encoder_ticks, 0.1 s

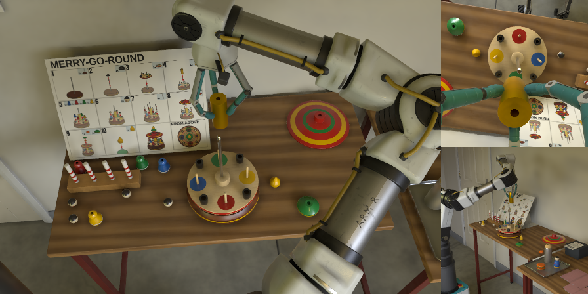R joints 134 50 -98 110 119 -102 0, 527 -222 323, 0 -1 -100, 47 88 0, 30, tips 0 -21 198, 19 10 199, -19 11 199. Torso joints 263. Base. Camera -40 -152 979, 58 -7 -81, -18 -98 -4
3569,2613,936,3300,3403,893,2045,30,0,-21,198,19,10,199,-19,11,199,263,0,0,2048

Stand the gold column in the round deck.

3569,2608,938,3304,3410,897,2054,15,0,-8,194,-1,-1,191,1,0,191,262,0,0,2048
